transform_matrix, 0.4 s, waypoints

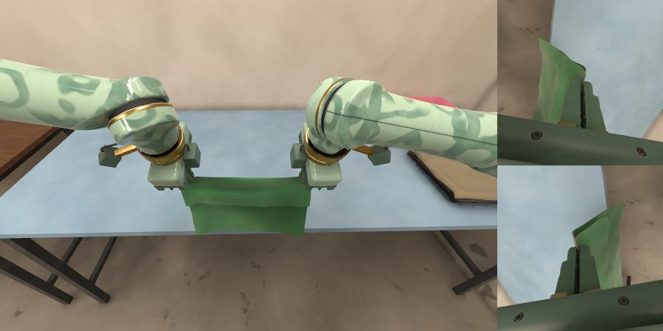R 470 -122 237, 38 -1 -92, -92 -1 -38, 2. L 470 130 238, 39 -1 -92, 92 1 39, 2. Base. Head 0 42. Camera 157 -1 552, 74 0 -67, 0 -100 0
right matrix: 0.005 -0.925 0.380 0.470 -1.000 -0.010 -0.011 -0.122 0.014 -0.380 -0.925 0.237; gripper: 0.002
left matrix: -0.006 0.923 0.386 0.470 1.000 0.012 -0.014 0.130 -0.018 0.385 -0.923 0.238; gripper: 0.002
base: 0.000 0.000 0.000
head: -0.002 0.735

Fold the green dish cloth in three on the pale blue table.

right matrix: 0.005 -0.927 0.376 0.474 -1.000 -0.010 -0.012 -0.122 0.015 -0.376 -0.927 0.235
left matrix: -0.006 0.924 0.381 0.474 1.000 0.013 -0.014 0.130 -0.018 0.381 -0.924 0.236; gripper: 0.001
base: 0.001 0.000 0.000
head: -0.002 0.732
